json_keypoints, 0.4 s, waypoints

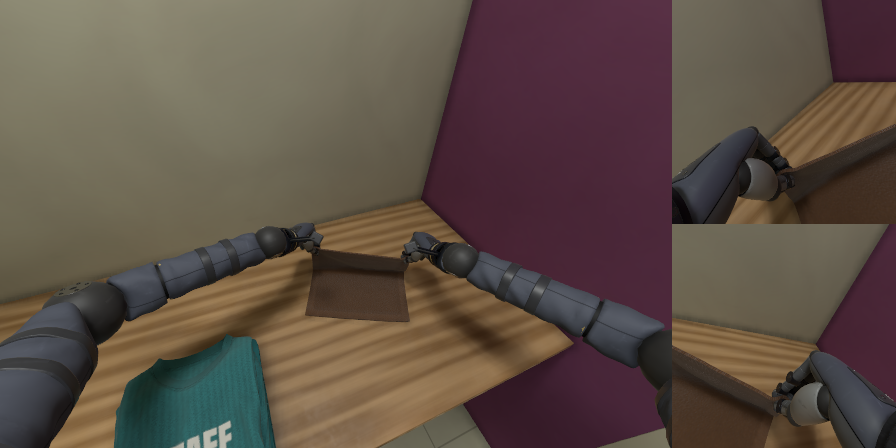R 647 -204 123, 23 28 -93, 97 -11 21, 0, tips 14 38 125, 23 49 125, 3 50 126, -12 47 122, -28 49 110. L 676 58 126, 15 -33 -93, -98 11 -19, 0, tips 14 -38 125, 18 -51 126, 3 -48 126, -13 -47 122, -28 -49 109. Base. Head 0 41. Camera 134 0 702, 75 0 -66, 0 -100 0
{"right": {"points": [619.7, -237.9, 234.8, 637.6, -203.1, 120.9, 657.0, -205.4, 125.0], "thumb": [13.5, 38.2, 124.9], "index": [22.7, 48.9, 125.2], "middle": [2.6, 49.9, 126.2], "ring": [-12.4, 46.7, 121.7], "little": [-27.6, 48.9, 109.5]}, "left": {"points": [658.1, 97.6, 238.2, 665.8, 59.5, 124.2, 685.3, 57.3, 128.1], "thumb": [14.0, -37.9, 125.4], "index": [18.2, -51.4, 125.7], "middle": [3.3, -48.4, 126.3], "ring": [-12.6, -47.4, 121.8], "little": [-27.9, -49.5, 109.3]}, "base": [0.0, 0.0, 0.000], "head": [0.001, 0.721]}

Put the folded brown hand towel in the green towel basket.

{"right": {"points": [516.9, -220.9, 176.8, 562.4, -193.7, 68.7, 580.2, -195.3, 77.7], "thumb": [16.8, 57.8, 117.4], "index": [19.3, 37.9, 120.8], "middle": [4.0, 43.2, 122.7], "ring": [-12.4, 46.6, 121.7], "little": [-28.0, 49.7, 108.7]}, "left": {"points": [543.9, 106.1, 180.5, 583.7, 71.3, 72.3, 601.5, 69.8, 81.2], "thumb": [17.1, -59.5, 117.2], "index": [19.3, -37.4, 120.0], "middle": [4.4, -41.7, 122.7], "ring": [-12.6, -47.6, 121.8], "little": [-27.9, -50.2, 109.3]}, "head": [0.002, 0.721]}
